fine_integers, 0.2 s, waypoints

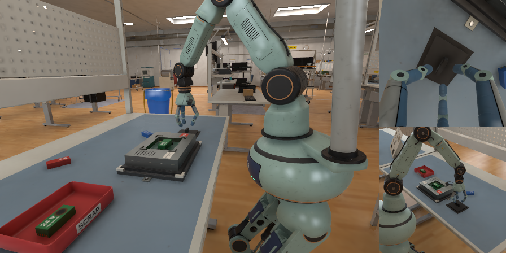R 324 -263 922, -1 1 -100, 98 -21 -1, 48, tips 0 -32 146, 28 16 146, -27 16 147. Base. Camera 271 679 1169, 3 -96 -27, -100 -3 -2
32411,-26299,92244,-24362,-19599,29,4777,0,-3210,14625,2760,1578,14632,-2728,1629,14668,0,0,0

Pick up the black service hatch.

32371,-26322,92043,-24412,-19633,74,4812,0,-3162,14633,2744,1557,14628,-2714,1631,14673,-56,-27,1
